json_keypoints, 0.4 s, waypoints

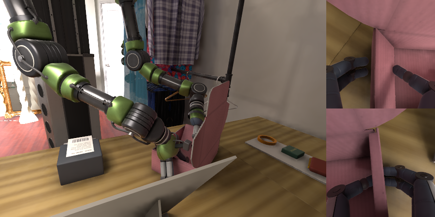R 580 -13 808, 48 1 -88, 2 -100 1, 4, tips 0 -9 128, 12 11 130, -12 12 131. L 566 208 829, 49 -13 -86, -3 -99 14, 43, tips 0 30 130, 12 -30 132, -12 -30 132. Base. Camera 755 -370 1174, -55 77 -32, 80 60 4
{"right": {"points": [522.4, -13.7, 913.3, 580.0, -1.2, 808.2, 580.6, -24.8, 808.4], "thumb": [0.0, -9.3, 128.0], "index": [11.5, 11.2, 130.4], "middle": [-11.5, 11.6, 130.8]}, "left": {"points": [507.5, 223.8, 932.3, 565.1, 176.3, 833.1, 566.7, 239.0, 824.3], "thumb": [0.0, 30.4, 130.2], "index": [11.5, -29.7, 131.8], "middle": [-11.5, -30.3, 131.9]}, "base": [0.0, 0.0, 0.000]}

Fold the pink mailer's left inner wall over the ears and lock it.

{"right": {"points": [518.6, -13.5, 904.0, 579.5, -2.7, 800.7, 580.0, -22.7, 800.8], "thumb": [0.0, 1.7, 120.3], "index": [11.5, 0.4, 124.5], "middle": [-11.5, -0.3, 124.6]}, "left": {"points": [507.7, 224.2, 926.7, 569.1, 182.5, 828.8, 570.8, 234.4, 821.8], "thumb": [0.0, 24.4, 127.2], "index": [11.5, -25.5, 129.6], "middle": [-11.5, -24.9, 129.5]}}
